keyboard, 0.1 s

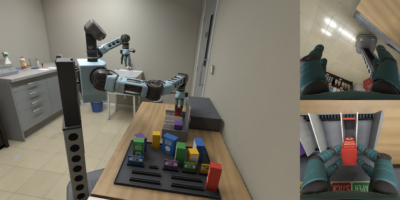R 227 452 1098, 0 100 0, 17 0 98, 35, tips 19 -26 130, 19 25 131, -19 25 131, -19 -25 131. L -213 210 1523, 0 100 0, 42 0 -91, 112, tips 19 66 131, 19 -66 131, -19 -66 131, -19 66 131. Base. Camera 1431, 1 34 94, 100 -4 0

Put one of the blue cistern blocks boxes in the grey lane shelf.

R> a1 r17 s2 z2 ring 0 -1 0
